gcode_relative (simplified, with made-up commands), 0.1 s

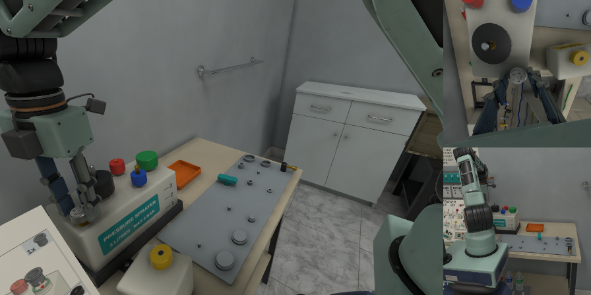R 591 194 945, -1 0 -100, -95 -33 1, 44. Base. Camera 224 315 1232, 44 -76 -47, -86 -51 3

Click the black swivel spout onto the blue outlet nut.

G91 G1 X-3.7 Y-7.2 Z12.0 A0.0 B0.0 C1.0 S43.5
